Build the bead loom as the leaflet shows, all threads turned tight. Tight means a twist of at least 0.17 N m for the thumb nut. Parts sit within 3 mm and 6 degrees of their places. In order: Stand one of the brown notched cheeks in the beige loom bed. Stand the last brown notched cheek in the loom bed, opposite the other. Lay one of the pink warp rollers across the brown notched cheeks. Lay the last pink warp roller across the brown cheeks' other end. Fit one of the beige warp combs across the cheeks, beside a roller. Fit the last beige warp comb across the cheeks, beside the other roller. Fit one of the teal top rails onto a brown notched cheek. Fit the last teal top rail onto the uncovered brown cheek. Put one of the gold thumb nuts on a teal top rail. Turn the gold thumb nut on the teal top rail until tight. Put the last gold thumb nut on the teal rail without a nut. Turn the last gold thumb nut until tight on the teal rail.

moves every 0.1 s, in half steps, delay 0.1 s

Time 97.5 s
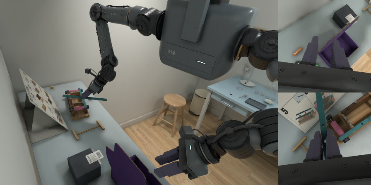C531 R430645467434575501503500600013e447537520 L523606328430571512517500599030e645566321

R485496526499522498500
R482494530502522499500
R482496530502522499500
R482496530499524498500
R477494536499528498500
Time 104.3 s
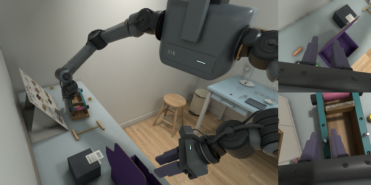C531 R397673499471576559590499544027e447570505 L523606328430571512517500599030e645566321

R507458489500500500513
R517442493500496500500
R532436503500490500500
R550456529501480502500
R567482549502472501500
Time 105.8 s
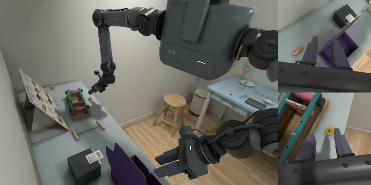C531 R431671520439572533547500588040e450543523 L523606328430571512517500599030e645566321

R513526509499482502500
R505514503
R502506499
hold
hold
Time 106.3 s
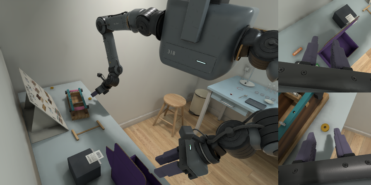C531 R433675521435572526538500593040e454552525 L523606328430571512517500599030e645566321

R489514503500498500500
R478526509
R468536512
R464540513
R468534512
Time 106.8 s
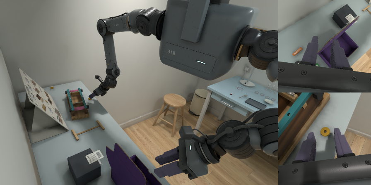C531 R428682523435571525537500593040e455555525 L523606328431571512517500599030e645566321

R476526511
R481520508
R487516506
R493508504
hold
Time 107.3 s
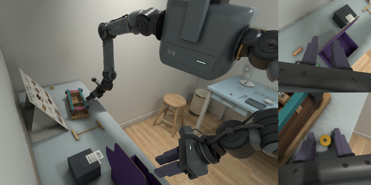C531 R422688526435572526537500593040e457560525 L523606328430571512517500599030e645566321

hold
R499500498500500500460
hold
hold
hold
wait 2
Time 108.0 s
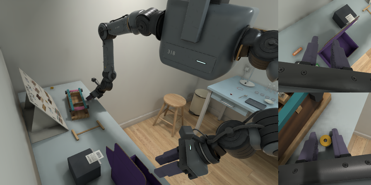C531 R422688526435572526537500593025e457561525 L523606328430571512517500599030e645566321

hold
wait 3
R500478500
R501456498
R505434490
R511422476
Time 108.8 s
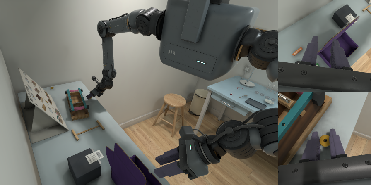C531 R422683525435572525537500593024e455556525 L523606328430571512517500599030e645566321

R495424456
R473436439
R460450431
R458464437
R469490459
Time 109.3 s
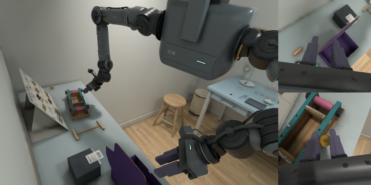C531 R419665512435572525537500593024e448539522 L523606328430571512517500599030e645566321

R485512479
R497514490
hold
hold
hold
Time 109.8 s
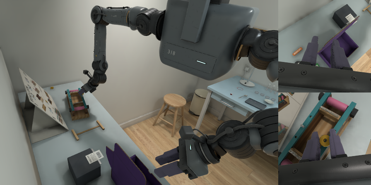C531 R414665506435572526537500593024e448540521 L523606328430571512517500599030e645566321

R501508502
R499514502
R501516502
R500514500
R500514500
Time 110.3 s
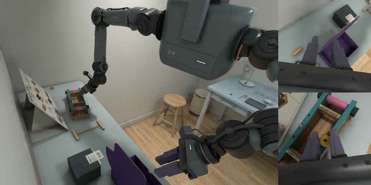C531 R414667507435572526537500593024e448542522 L523606328430571512517500599030e645566321

R500514500
hold
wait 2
R500506500500500500510
hold
hold
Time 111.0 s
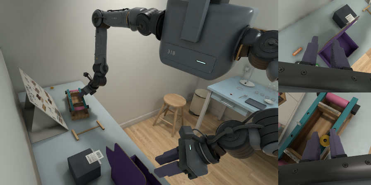C531 R414669506435571526537500593024e449545522 L523606328430571512517500599030e645566321

hold
hold
hold
R498498501
hold
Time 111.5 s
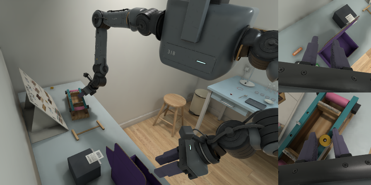C531 R414670506435572526537500593034e449545522 L523606328430571512517500599030e645566321

hold
hold
R500500500498500492500
R502502499495500485500
R499502498491500478500
R503502497488500472500
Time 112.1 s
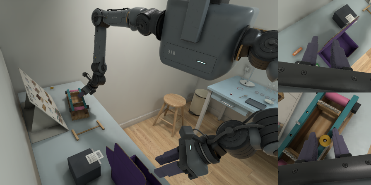C531 R414670507439575524537500593034e448543522 L523606328430571512517500599030e645566321

R502500499488500468500
R504502499488500466500
R504502499486502467500
R504502501486502467500
R504502499488500468500
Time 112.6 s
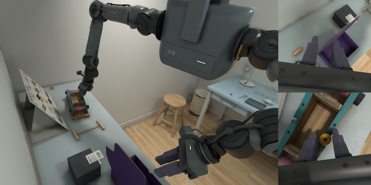C531 R415671506464592514537500593034e446533520 L523606328430571512517500599030e645566321

R505504496488498468500
R505504496486500469500
R504502499487500471500
R504502499491500478500
R503500497493492485500
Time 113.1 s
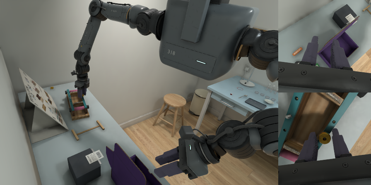C531 R416671506493600503537500593034e446532519 L523606328430571512517500599030e645566321

R502500499498456492500
R498500501499416498500
R500502500500398500500
R500500500501396502500
R501500502500396500500
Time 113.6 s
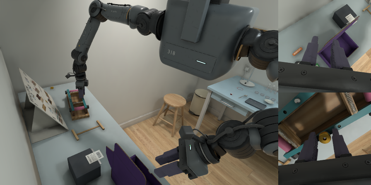C531 R417672505500600500484500599034e446534519 L523606328430571512517500599030e645566321

R500500500500396500500
R500500500500396500500
R500500500500396500500
R500500500500396500500
R500500500500396500500
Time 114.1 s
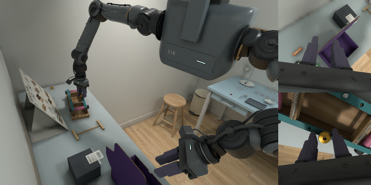C531 R417672506500600500408500540034e446533519 L523606328430571512517500599030e645566321

R500500500500396500500
R500500500500402500500
R500500500500434500500
R500500500500468500500
R500500500500482500500
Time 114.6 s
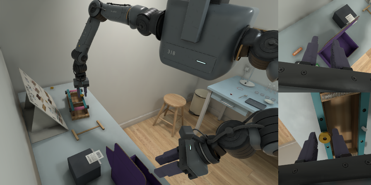C531 R417672506500600500411500455034e446533519 L523606328430571512517500599030e645566321

R500500500500486500500
R500500500500488500500
R500500500500486500500
R500500500500486500500
R500500500500486500500
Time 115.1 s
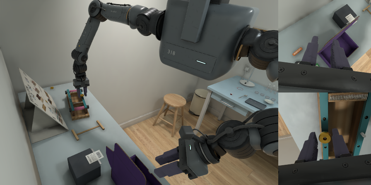C531 R417672506500600500419500442034e445533519 L523606328430571512517500599030e645566321

R500500500500486500500
R498498501500486500500
R498498501500486500500
R499500502500486500500e490492486 Le502500499
R497498505500486500500e480484475
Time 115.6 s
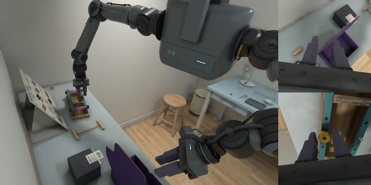C531 R416671506500600500428500431034e445533519 L523606328430571512517500599030e645566321

R501498502500486500500e474480462
R503502495500490500500e481488470
Re492500488
R502502499500498500500
hold
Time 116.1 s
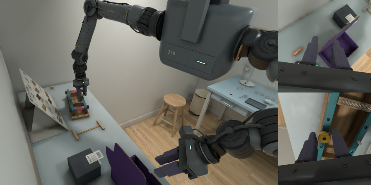C531 R417671506500600500435500424034e441530512 L523606328430571512517500599030e645566320

R500500500500500500466
hold
hold
hold
hold
hold
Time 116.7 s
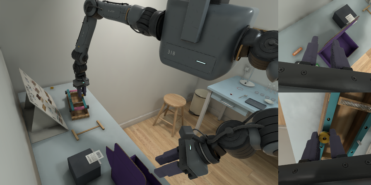C531 R417672506500600500435500424024e441530512 L523606328430571512517500599030e645566320

hold
R500500500500530500500
R500500500500574500500
R500500500500600500500
R500500500500606500500
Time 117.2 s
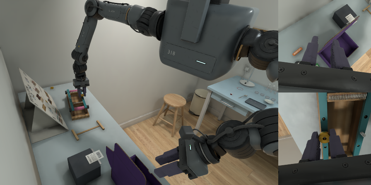C531 R417672506500600500412500453024e442531513 L523606328430571512517500599030e645566320

R500500500500608500500
R500500500500608500500
R500500500498608501500
R500500500500608500500
R500500500500608500500
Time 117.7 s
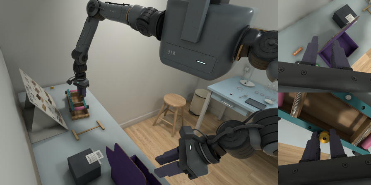C531 R417672506500600500415500552024e444532516 L523606328430571512517500599030e645566320

R500500500500608500500
R500500500500608500500
R500500500500608500500
R500500500500608500500
R500500500500608500500
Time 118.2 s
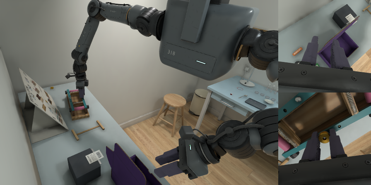C531 R417672506500600500502500600024e445532518 L523606328430571512517500599030e645566320

R500500500500608500500
R500500500500608500500
R500500500500608500500
R500500500500608500500
R500500500500608500500
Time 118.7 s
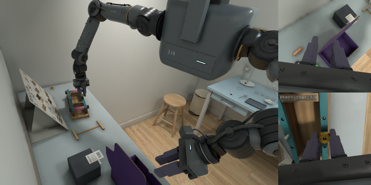C531 R417672505500600500587500549024e445533518 L523606328430571512517500599030e645566320

R500500500500608500500
R500500500500608500500
R500500500500608500500
R500500500500608500500
R501500502500608500500
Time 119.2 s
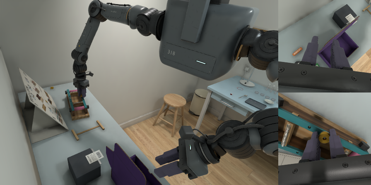C531 R417672505500600500586500450024e445533519 L523606328430571512517500599030e645566320

R500500500500608500500
R500500500500608500510
R500500500500608500508
R500500500500608500500
R500500500500580500500
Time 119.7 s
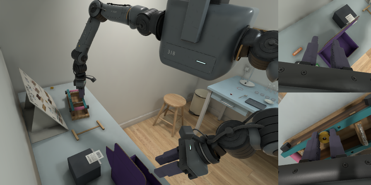C531 R417672506500600500500500400024e446534519 L523606328430571512517500599030e645566320

R500500500500534500500
hold
hold
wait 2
R500500500500454500500
R500500500500408500500
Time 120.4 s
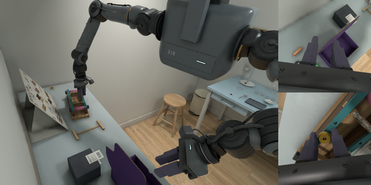C531 R417672506500600500475500403032e446534519 L523606328430571512517500599030e645566320

R500500500500394500500
R500500500500392500500
R500500500500392500500
R500500500500392500500
R500500500500392500500
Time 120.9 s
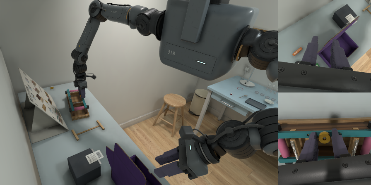C531 R417672505500600500566500425032e446534519 L523606328430571512517500599030e645566320

R500500500500392500500
R500500500500392500500
R500500500500392500500
R500500500500392500500
R500500500500392500500
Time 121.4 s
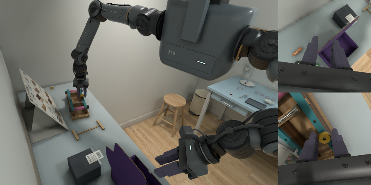C531 R417672506500600500598500519032e445533519 L523606328430571512517500599030e645566320

R501500502500392500500e494494493 Le500500500
R500500500500392500500
R500500500500392500500
R499500498498392501500
R500500500500392500500
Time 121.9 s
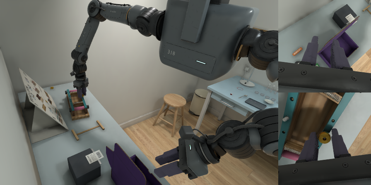C531 R417672506500600500533500594032e445533518 L523606328430571512517500599030e645566320

R500500500500392500500
R500500500500392500500
R500500500500394500500
R500500500500392500500
R500500500500392500500
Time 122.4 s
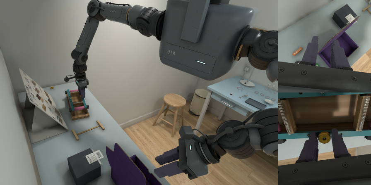C531 R417672506500600500436500577032e444532517 L523606328430571512517500599030e645566320

R500500500500392500500
R500500500500392500500
R500500500500392500500
R500500500500392500468e490492488
R500500500499392498500
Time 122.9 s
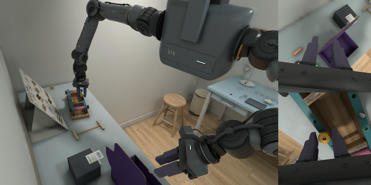C531 R417672506500600500401500483032e443532516 L523606328430571512517500599030e645566320

R500500500499408498500
R499500498500484500500
R500500500501566502500
R500500500500602500500
R500500500500608500500
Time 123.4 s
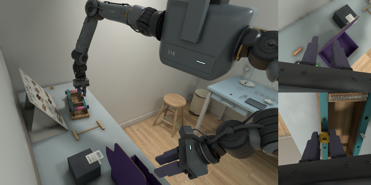C531 R417672506500600500413500451024e443531514 L523606328430571512517500599030e645566320

R500500500500608500500
R500500500500608500500
R500500500500608500500
R500500500500608500500
R500500500500608500500
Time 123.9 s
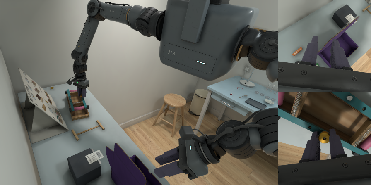C531 R417672506500600500413500550024e444532517 L523606328430571512517500599030e645566320

R500500500500608500500
R500500500500608500500
R500500500500608500500
R500500500500608500500
R500500500500608500500
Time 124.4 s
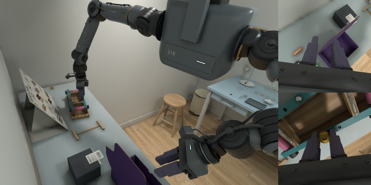C531 R417672506500600500499500600024e445533518 L523606328430571512517500599030e645566320

R500500500500608500500
R500500500500608500500
R500500500500608500500
R500500500500608500500
R500500500500608500500
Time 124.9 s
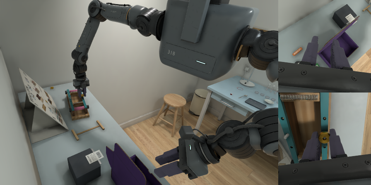C531 R417672505500600500586500551024e445533518 L523606328430571512517500599030e645566320

R500500500500608500500
R500500500500608500500
R500500500500608500500
R501500502500608500500
R500500500500608500500
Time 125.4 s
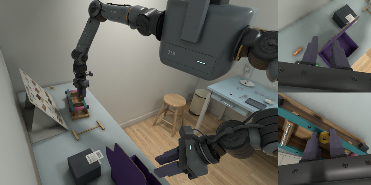C531 R417672505500600500588500452024e446534519 L523606328430571512517500599030e645566320

R500500500500608500500
R500500500500608500510
R500500500500608500507
R500500500500600500500
R500500500500562500500
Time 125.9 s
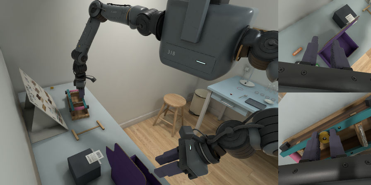C531 R417672506500600500503500400024e446534519 L523606328430571512517500599030e645566320

R500500500500522500500
hold
hold
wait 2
R500500500500454500500
R500500500500408500500
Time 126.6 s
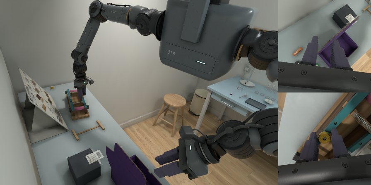C531 R417672506500600500475500403031e446534519 L523606328430571512517500599030e645566320

R500500500500392500500
R500500500500392500500
R500500500500392500500
R500500500500392500500
R500500500500392500500
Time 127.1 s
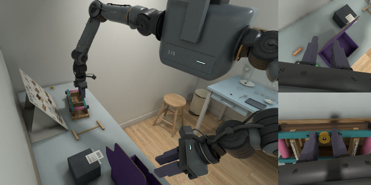C531 R417672505500600500566500425031e446534519 L523606328430571512517500599030e645566320

R500500500500392500500
R500500500500392500500
R501500502500392500500
R498500501500392500500
R498498499500392500500
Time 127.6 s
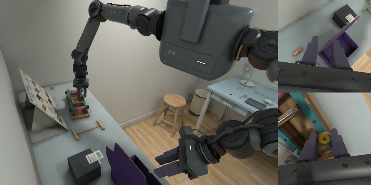C531 R417672506500600500598500519031e446534519 L523606328430571512517500599030e645566320

R500500500500392500500
R502500501500392500500
R500500500500392500500e494494493 Le498500501
R498500499500392500500
R501500502500394500500
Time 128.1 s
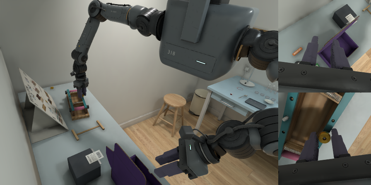C531 R416672506500600500533500594031e445533518 L523606328431571512517500599030e645566320

R502500499498394501500
R500500500500392500500
R500500500500392500500
R500500500500392500500
R500500500500392500500
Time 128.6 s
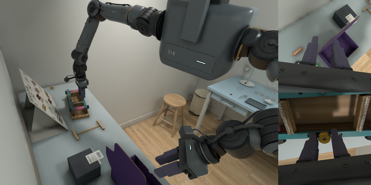C531 R417672506500600500436500577031e444533517 L523606328430571512517500599030e645566321

R499500498500392500500
R500500500500392500500
R500500500500392500500
R500500500500392500469
R500500500500396500500e491494490
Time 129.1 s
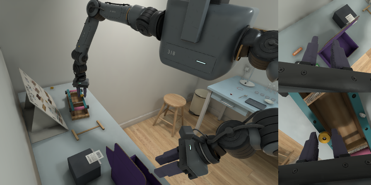C531 R417672506500600500401500483031e444532516 L523606328430571512517500599030e645566321

R500500500500406500500
R502500499500474500500
R500500500500556500500
R500500500500598500500
R500500500500608500500
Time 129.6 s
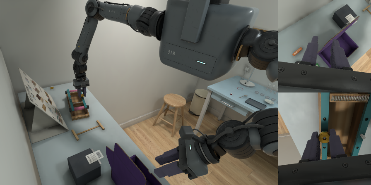C531 R417672506500600500415500447024e443532515 L523606328430571512517500599030e645566321

R500500500500608500500
R500500500500608500500
R500500500500608500500
R500500500500608500500
R500500500500608500500
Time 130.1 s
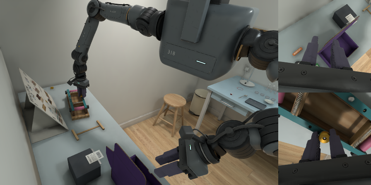C531 R417672506500600500411500546024e444533517 L523606328430571512517500599030e645566320

R500500500500608500500
R500500500500608500500
R498500501500608500500
R498500501500608500500
R498500501500608500500
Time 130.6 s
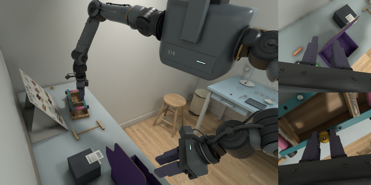C531 R417672506500600500495500600024e445533518 L523606328430571512517500599030e645566320

R498500501500608500500
R498500501500608500500
R498500501500608500500
R498500501500608500500
R499500502500608500500
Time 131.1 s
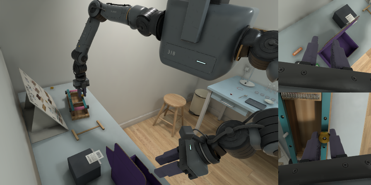C531 R417672505500600500584500555024e445533519 L523606328431571512517500599030e645566320

R499500502500608500500
R501500502500608500500
R501500502500608500500
R501500502500608500500
R501500502500608500500
